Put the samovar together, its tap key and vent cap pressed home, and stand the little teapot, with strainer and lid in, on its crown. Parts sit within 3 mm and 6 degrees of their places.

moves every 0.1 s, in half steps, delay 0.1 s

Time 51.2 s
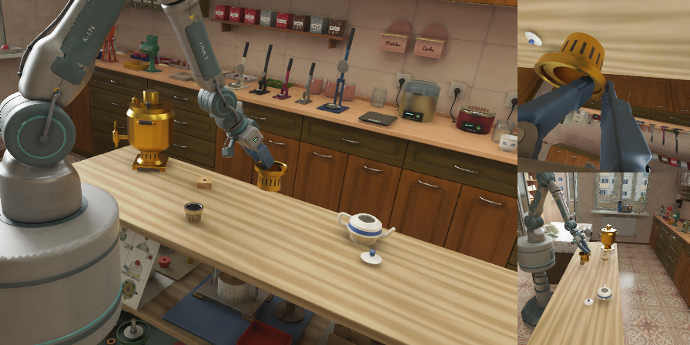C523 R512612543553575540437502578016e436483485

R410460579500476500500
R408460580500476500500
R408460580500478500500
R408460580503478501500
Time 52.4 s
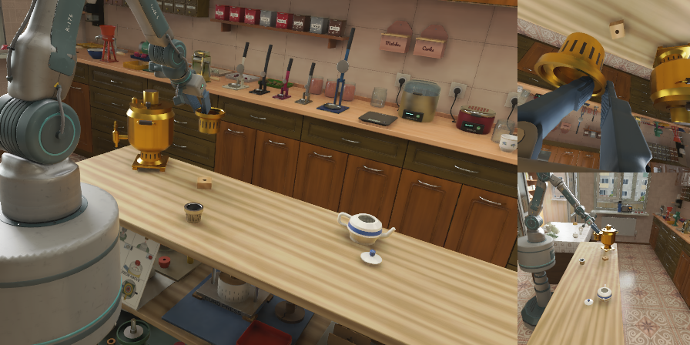C523 R460591591528575561409500542016e412477488

R407460578502476499500
R405460579501476502500
R405460579501476502500
R405460579503476501500
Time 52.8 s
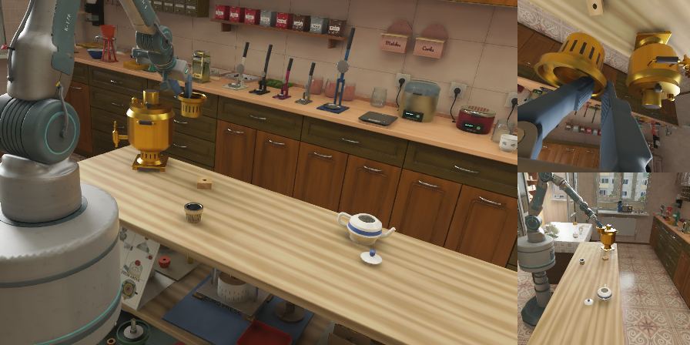C523 R442585606518575564404499528016e408478492

R405464579502476499500
R405466579502478499500
R406470581502478499500
R409472582502478499500
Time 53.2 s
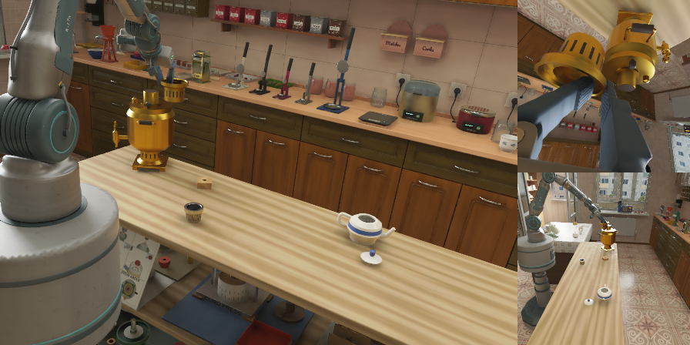C523 R424579622508574566401499513016e404481499

R411480583502476499500
R413488582502478499500
R427498570502482499500
R447502550501486497500
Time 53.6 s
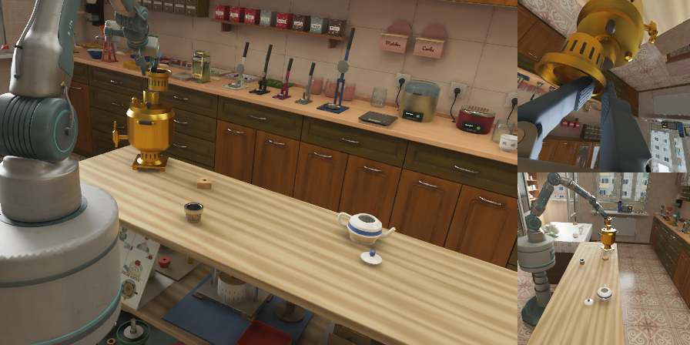C523 R406576639498574567400499498016e401487510

R472502527
R490498508500496500500
hold
hold
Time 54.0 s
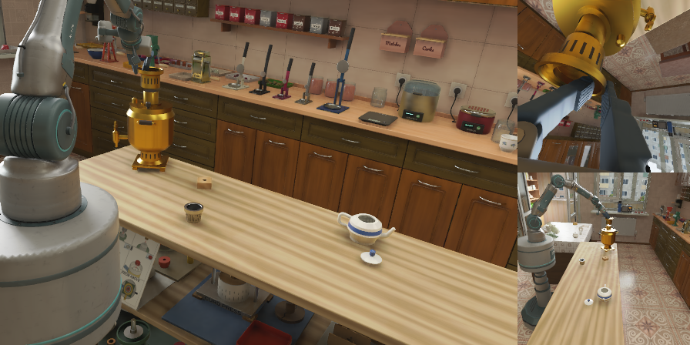C523 R401577644495575566400500493016e400489514

hold
hold
hold
R505494496502500499500
hold
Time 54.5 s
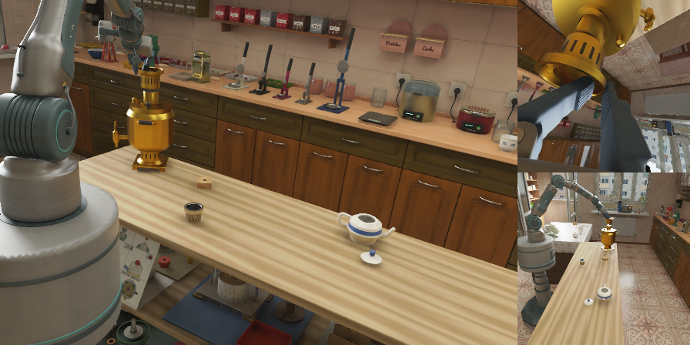C523 R401577644495574567400500493016e400489514

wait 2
R500496496
hold
R500500496501500497500
R502510495
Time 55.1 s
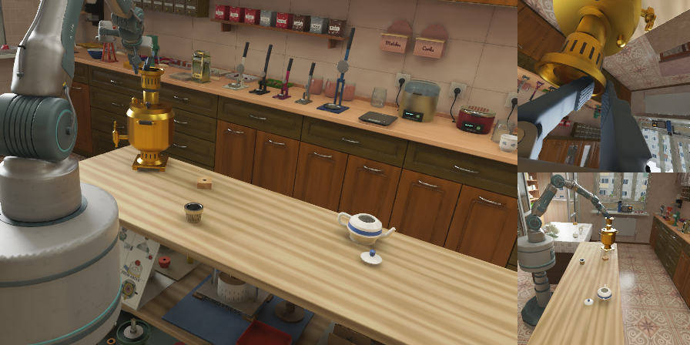C523 R401577644495574567400500493016e400489513

R500520496
R502522495499500498500
R501524497
R503530497
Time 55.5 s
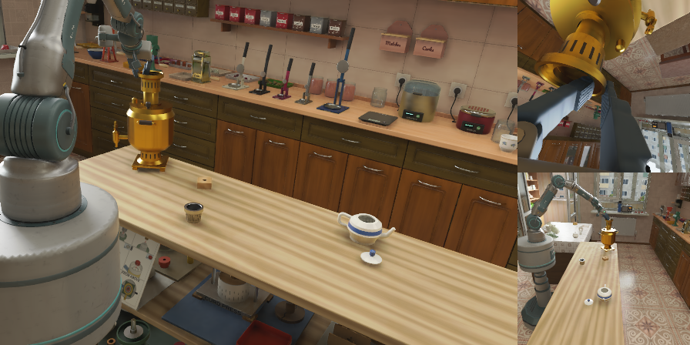C523 R401582644496574567400501493016e400490515

R501536497
R503534497
R500526496
R502518495
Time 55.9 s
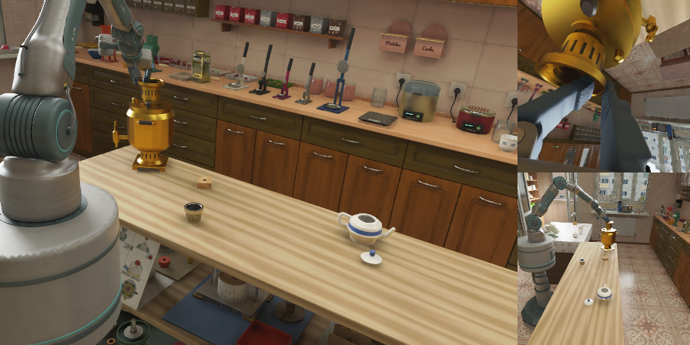C523 R401590644496574567400501493016e400493518

R500510496
hold
hold
R501500497500500500511
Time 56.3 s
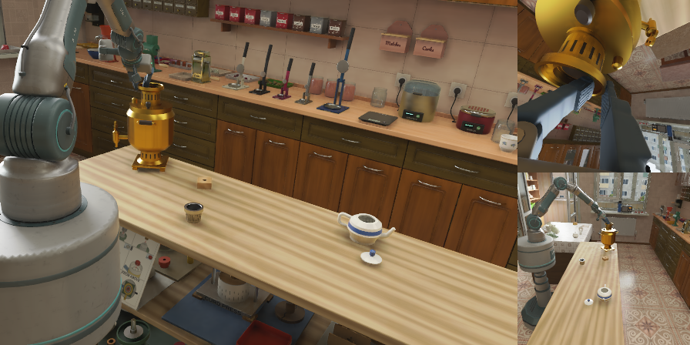C523 R401592644496574567400501493016e400493519

hold
hold
hold
hold
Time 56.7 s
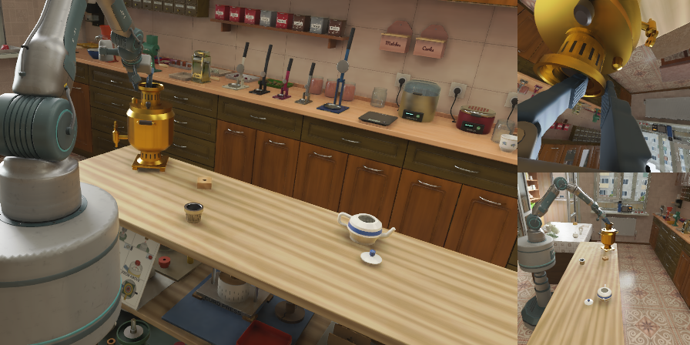C523 R401592644496574567400501493027e400494519

R498492496
R496484495
R496466495
R498450494501500502500
R508440473503502503500
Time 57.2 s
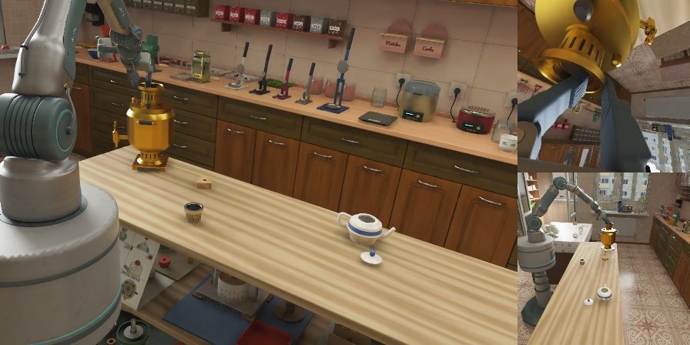C523 R400587644496574567400501493027e400492517

R518442445503506503540
R529472414502514506540
R534508401500522511540
R540542399499528513540
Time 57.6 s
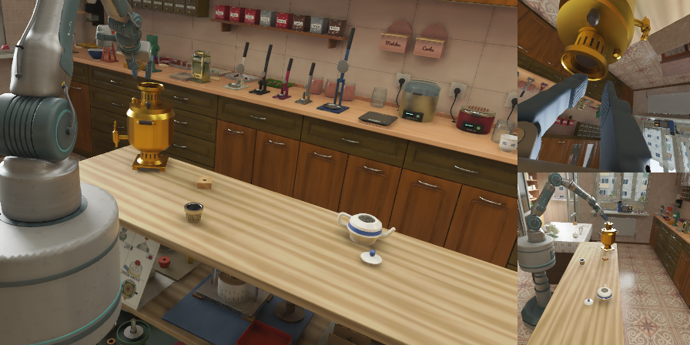C523 R404580632498573568400498499041e400483504

R545552401501532513523
R549558406500536511500
R555560408500538511500
R562564411499538509500
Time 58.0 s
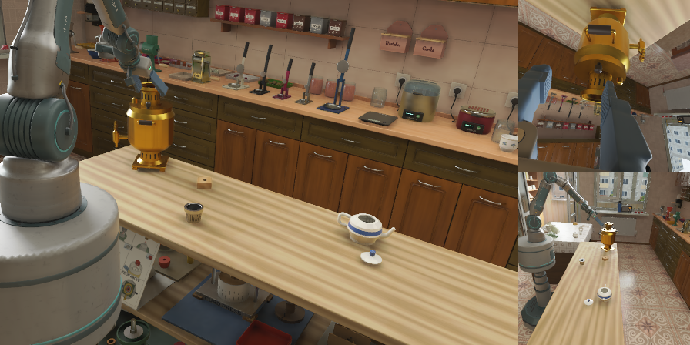C523 R412590613507572568403489522076e401480497

R568566413497538508500
R568566415495536504500
R569566417494534502500
R569564417494532500500
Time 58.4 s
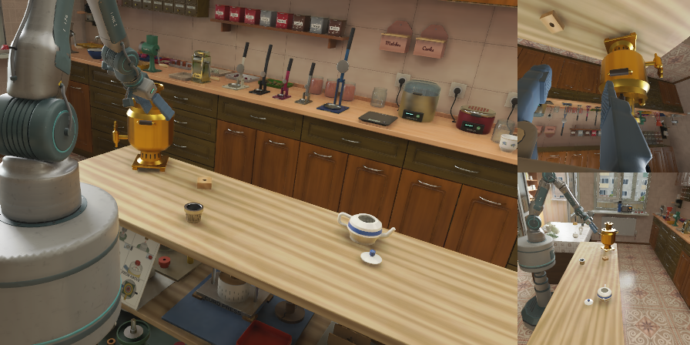C523 R425603596520574564412485546076e404480497

R570562419494530500500
R570562419493528499500
R570564419493528499500
R568564419493526499500
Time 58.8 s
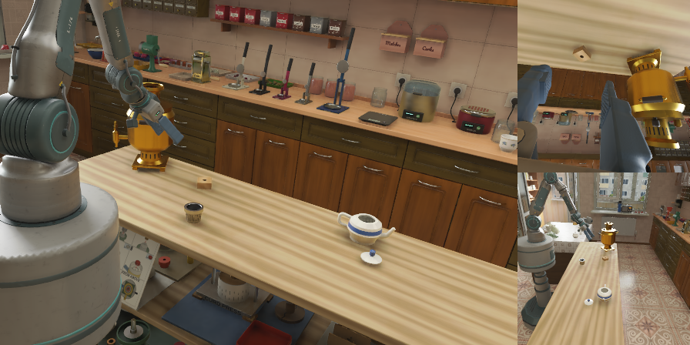C523 R440618578533577554425487565076e408482501

R567564418492524497500
R568564419494522496500
R566564420495520498500
R565564423496520500500
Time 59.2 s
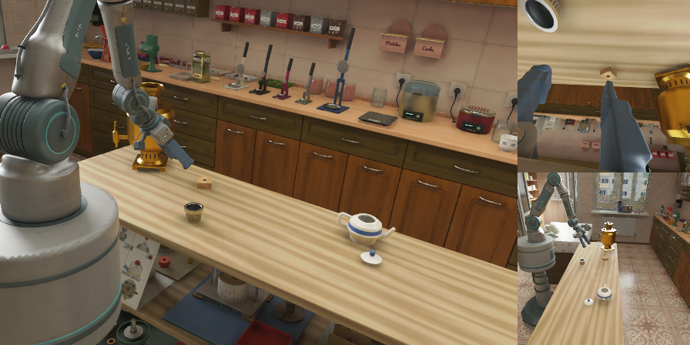C523 R452629564541578547434490575076e417488509

R562562426496518500500
R552554437497514499500
R537540454499510498500
R520520474
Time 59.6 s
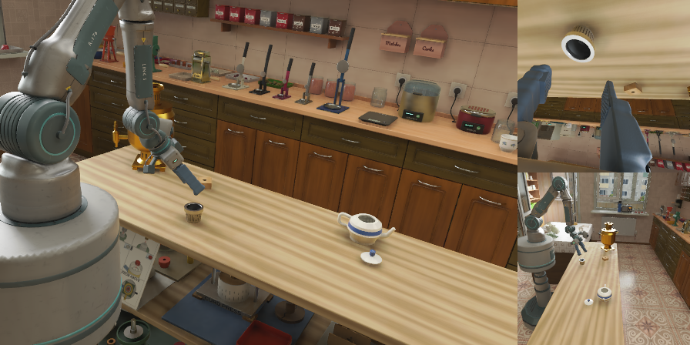C523 R463641551545579541443491581076e429496515

R506506489
hold
hold
hold
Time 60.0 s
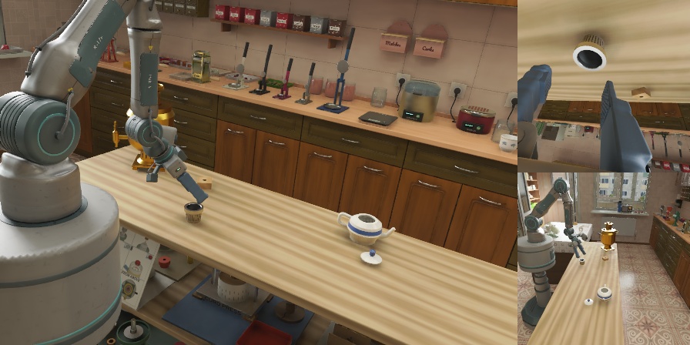C523 R465643549546579540444492582076e430497515

hold
hold
R498498501
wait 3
R502518499
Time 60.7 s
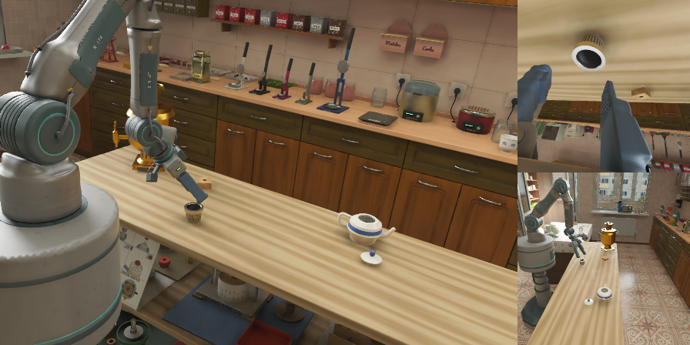C523 R465643549546579540444492582076e430497515

R504536500
R508544503
R507538501
R506530498500500500500
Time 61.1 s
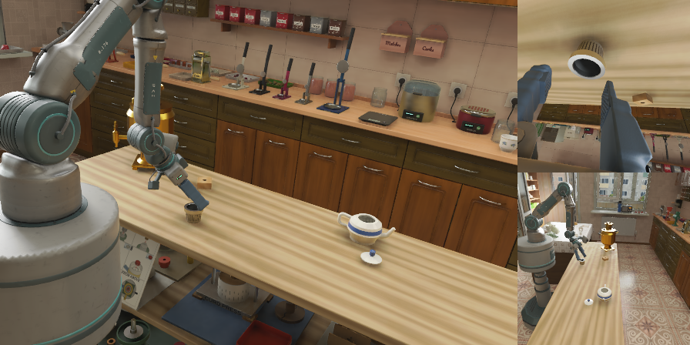C523 R466651550546579540444492582076e434505521

R505522496
R503510497
hold
hold
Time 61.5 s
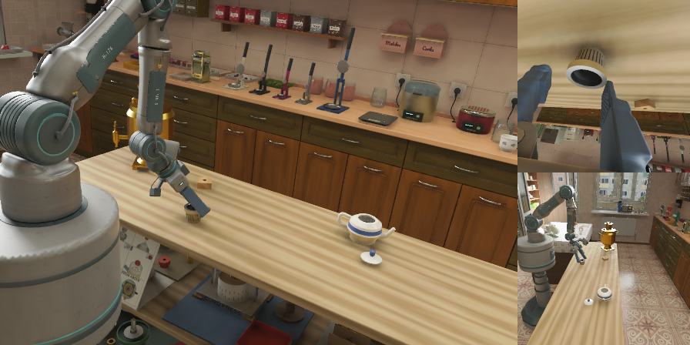C523 R467654549546579540444492582076e436508523

R497498499500500500460
R499498498500500500460
R499498498500500500460
R499496498500500500460
R497494499500500500490
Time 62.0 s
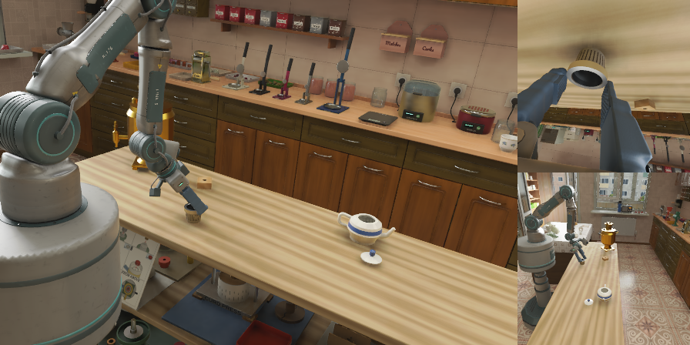C523 R467654549546579540444492582056e436508523

R499484498500500500490
R504470498500500500490
R530456498
R558450498500502500500
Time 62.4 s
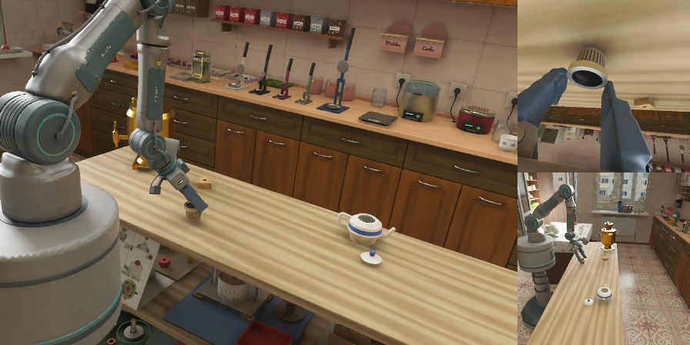C523 R468649549546579539444492582056e435503519

R590452497
R604458495499504498500
R612462494499504498500
R612466492498506496500
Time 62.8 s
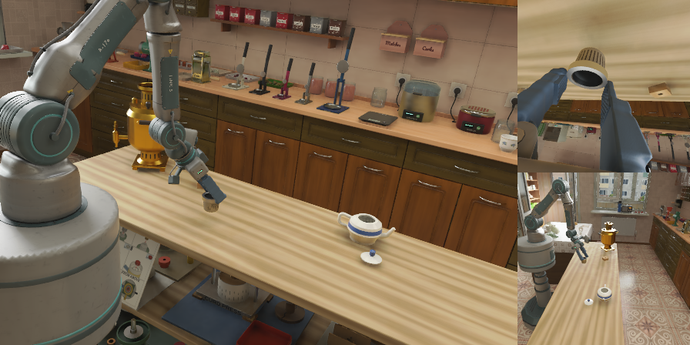C523 R488641548547580538445492583056e442497507

R613468490497506497500
R615472489497506497500
R615476489497508499500
R614480487499508498500
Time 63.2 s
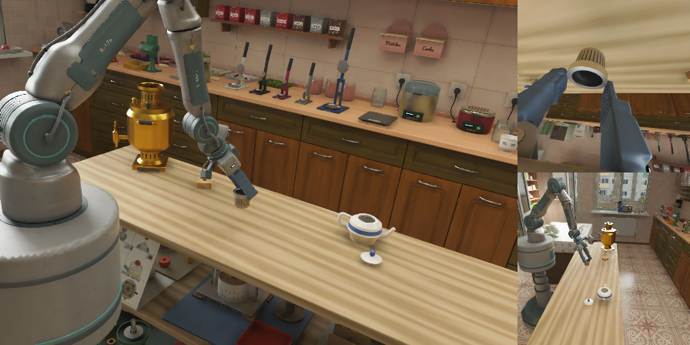C523 R512636546549580535449494586056e450497499

R612482488499508498500
R614482487499508498500
R615482489497510499500
R615486489499508498500
